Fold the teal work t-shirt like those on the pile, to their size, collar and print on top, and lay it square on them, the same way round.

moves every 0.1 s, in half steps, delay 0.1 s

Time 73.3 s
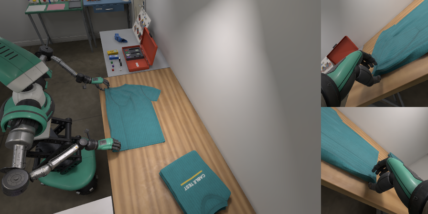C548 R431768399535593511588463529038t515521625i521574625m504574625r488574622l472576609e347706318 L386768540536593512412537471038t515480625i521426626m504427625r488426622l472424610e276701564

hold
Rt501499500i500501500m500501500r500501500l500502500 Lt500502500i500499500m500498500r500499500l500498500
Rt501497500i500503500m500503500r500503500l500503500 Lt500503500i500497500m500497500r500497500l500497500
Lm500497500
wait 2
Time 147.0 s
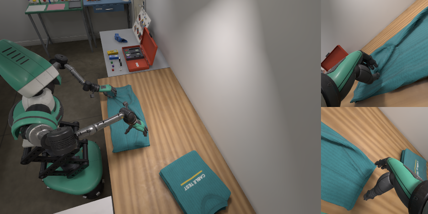C548 R466741411470595491590531530096t515488623i521606624m504606625r487607622l472604602e401665348 L408765514536593512412538472018t515470624i521436625m504436625r487436621l472434609e304713556

L497478499498498504500t500502500i500499500m500498500r500498500l500498500
L497470499499500506500t500507500i500493500m500493500r500493500l500494500
L498466501499500506500t500502500i500498500m500498500r500498500l500499500
L499464503497500507500t500507500i500493500m500493500r500493500l500493500
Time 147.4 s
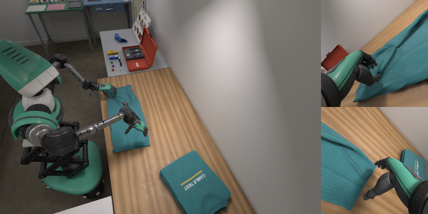C548 R466741411470595491590531530096t515488623i521606624m504606625r487607622l472604602e401665348 L407761514533594511411535471029t515475624i521431625m504431625r487431621l472428610e303711556

L500460504498500508500t500502500i500499500m500499500r500499500l500498500
L502458506498504511500t500507500i500494500m500494500r500494500l500493500
L502456506498506511500t500502500i500499500m500499500r500499500l500499500
L504454509496506512500t500505500i500495500m500495500r500495500l500495500
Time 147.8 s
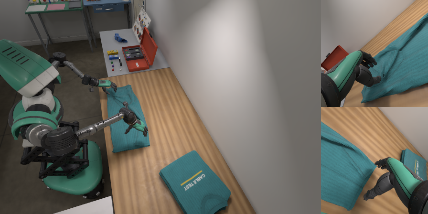C548 R466741411470595491590531530096t515488623i521606624m504606625r487607622l472604602e401665348 L407753515527596509409529472039t515480624i521426625m504426625r487426622l472423610e303708557

L505454511497508514500t500501500i500498500m500498500r500498500l500499500
L506454513497508514500t500503500i500496500m500496500r500496500l500497500
L506454513497508514500i500498500m500498500r500498500
L508456516497506514500t500503500i500498500m500498500r500498500l500498499
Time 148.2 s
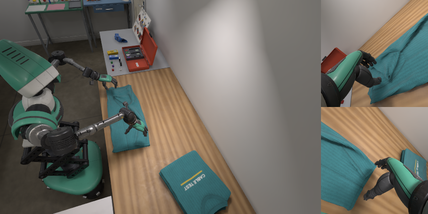C548 R466741411470595491590531530096t515488623i521606624m504606625r487607622l472604602e401665348 L407744517518598506405519476047t515484624i521422625m504422625r487421621l472420610e304705557

L509458518496506512500i500498500r500498500l500498499
L511460517496506512500m500499500
L511462517498506511500t501502500i500498500m500498500r500498500l500498500e524496501
L511464517498506511500e524494501
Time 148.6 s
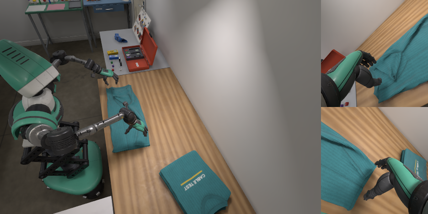C548 R466741411470595491590531530096t515488623i521606624m504606625r487607622l472604602e401665348 L409735520509600503402509481052t514487624i521420625m504420625r487419621l472417609e308705558

L510468515498506511500m500498500l501498500
L509472513498504508500t500501500i500499500r500499500
L508478512499504506500
L505488508
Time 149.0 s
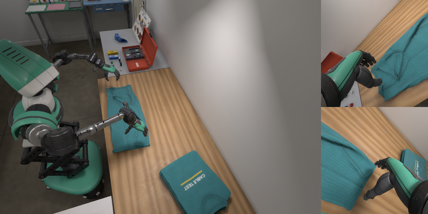C548 R466741411470595491590531530096t515488623i521606624m504606625r487607622l472604602e401665347 L411728523501600501401502485055t515488624i521418625m504418625r487418621l473415609e313704558

hold
hold
hold
hold
B500499500
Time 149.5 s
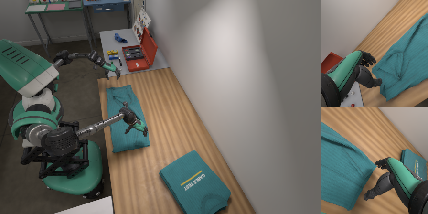C548 R466741411470595491590531530096t515488623i521606624m504606625r487607622l472604602e401665348 L412726524500600501401500486056t515488625i521418625m504418625r487417621l473415609e314704557

B505493500
B514483500
B522471500
B528463500
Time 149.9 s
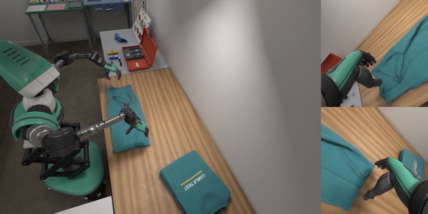C548 R469739408471595490590531530096t515488623i521606624m504606625r487607622l472604602e405665345 L415726522501600500401501486056t515488625i521418625m504418625r487417621l473415609e318704555

B530460500
L502498496501500502500 B529463500
B523470500
B515481500
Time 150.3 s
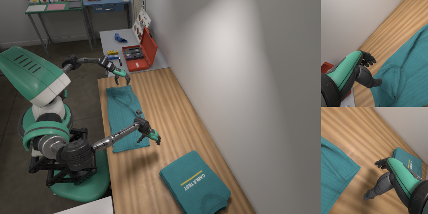C548 R488741395470595491590531530096t515488623i521606624m504606625r487607622l472604602e422665333 L434726508500600501401500486056t515488625i521418625m504418625r487417621l473415609e335704543

hold
hold
hold
hold
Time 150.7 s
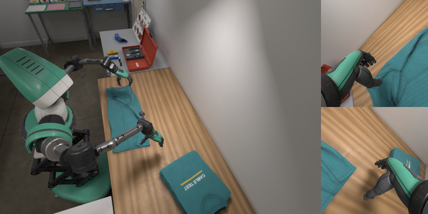C548 R491740393470595491590531530096t515488623i521606624m504606625r487607622l472604602e427665330 L437726507500600501401500486056t515488625i521418625m504418625r487417621l473415609e340704540

hold
hold
hold
hold
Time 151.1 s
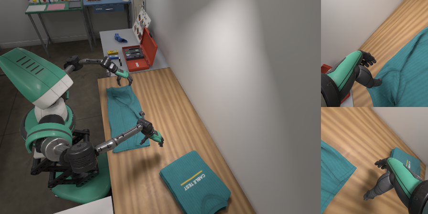C548 R491741393470595491590531530096t515488623i521606624m504606625r487607622l472604602e427665330 L437726507500600501401500486056t515488625i521418625m504418625r487417621l473415609e340704540

hold
hold
R492500498502496499500t500501500i500498500m500499500r500499500l500499500 L507500488500504500500
R481500496503490498500t500502501i500497501m500498500r500497500l500499501 L515502479500510500500
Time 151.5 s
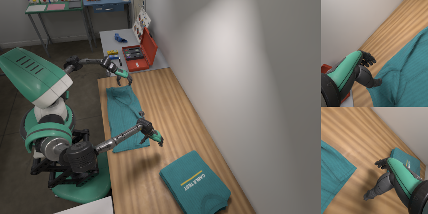C548 R490741393470595491590531530096t515488623i521606624m504606625r487607622l472604602e427665330 L437726507500600501401500487056t515488625i521418625m504418625r487417621l473415609e340704540

R475500495503486498500 L518502472500514500500
R473500496503486498500t500502501i500498501m500497500r500497500l500498501 L517502470500514500500
R471500495504486495500l500499501 L520504468500514500500
R469500496504484495500t500502501i500498501m500497500 L521504465500516500500
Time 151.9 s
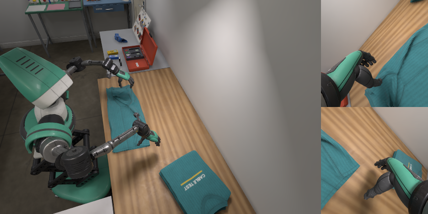C548 R486741392473596490588529538096t515490624i521604625m504604625r487604622l472603603e424666325 L440727501500600501400500495056t515488625i521418625m504418625r487417621l473415609e345706539

R466500496505482497500t500505501i500497500m500499500r500499500l500499501 L521504463500518500500
R466500496505482497500t500510502i500495501m500499500r500498500l500498501 L523506462500520500500
R466502496505480497500t500501500i500500499 L525506458500520500500
R465502497504480495500t500505501i500503499m500498500r500497500l500498501 L527508457499520498500
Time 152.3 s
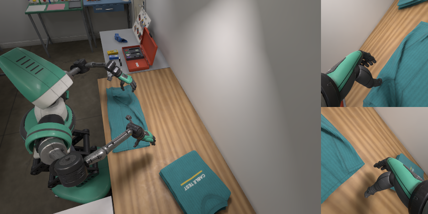C548 R478741391478597490582524552087t515496625i521595627m504602625r487602622l472600605e420668318 L446728492500600501401499511056t515488625i521418625m504418625r487417621l473415609e353709537

R463502498506480494500t500496499i500507498r500499500 L527508457499520498500
R463502498507478496500t500500499i500504498m500496500r500498500l500501500 L526510455498522501500
R462504496505476497500 L526510452500522500500
R462504496504476495500m500497500r500497500l500499500 L528510451500524500500
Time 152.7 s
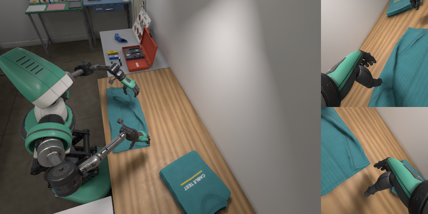C548 R471742391484598491573518565088t515495624i521597627m504599625r487600622l472598605e415672311 L451730483499600500404499526056t515488625i521418625m504418625r487417621l473415609e361712534

R461504499506478494500 L527512449500524500500
R462506500507476496500i500504498m500498500r500497500l500499500 L525512451499524498500e538504481
R462506500507476496500t500501500i500508498m500498500l500499501 L524514449499524498500
R462506500507476496500t500506501i500504499m500497500r500498500 L526514448500524500500
